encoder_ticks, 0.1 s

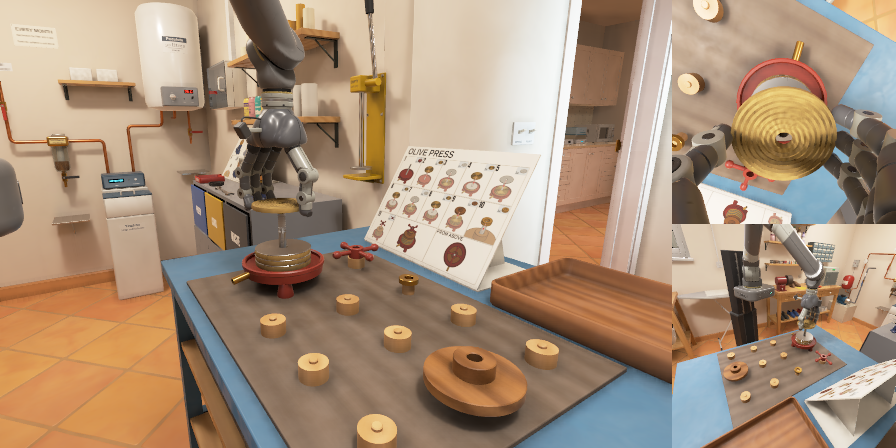R joints 38 36 40 107 -44 55 -86, 579 -51 182, 0 2 -100, 3 100 2, 108, tips 0 -67 176, 30 58 178, 0 65 177, -30 57 178. Torso joints 876. Base. Camera 21 -589 324, 79 57 -24, 58 -81 -1
2480,2457,2504,3271,1550,2678,1069,108,0,-67,176,30,58,178,0,65,177,-30,57,178,876,0,0,2048

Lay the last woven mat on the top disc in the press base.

2471,2474,2490,3275,1541,2653,1086,93,0,-55,176,30,54,178,0,52,178,-30,53,178,876,0,0,2048
